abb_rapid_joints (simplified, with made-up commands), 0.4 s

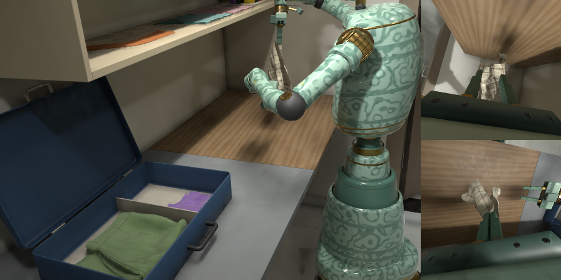R joints 122 45 -92 112 149 -102 84, 412 -139 403, 2 25 -97, -27 93 24, 2. L joints 52 52 -58 117 120 -58 -32, 405 70 224, -1 -86 -51, 100 -1 0, 36. Torso joints 348. Base. Camera -53 1706 748, 39 -83 -39, -92 -38 -9
T_ROB_R: MoveAbsJ [122.3,45.4,-91.8,111.9,149.3,-102.1,84.4], v10, fine, tool0;
T_ROB_R: g_MoveTo 2.2;
T_ROB_L: MoveAbsJ [52.3,52.0,-58.5,116.9,119.7,-58.0,-31.6], v10, fine, tool0;
T_ROB_L: g_MoveTo 35.8;
Set_torso [347.7];
Set_base [0.0,0.0,0.0];

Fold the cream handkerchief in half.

T_ROB_R: MoveAbsJ [124.6,47.2,-95.2,112.6,148.8,-98.0,97.7], v40, fine, tool0;
T_ROB_R: g_MoveTo 5.2;
T_ROB_L: MoveAbsJ [51.7,51.4,-58.6,117.0,118.9,-57.3,-31.7], v20, fine, tool0;
Set_base [0.0,-0.1,0.0];
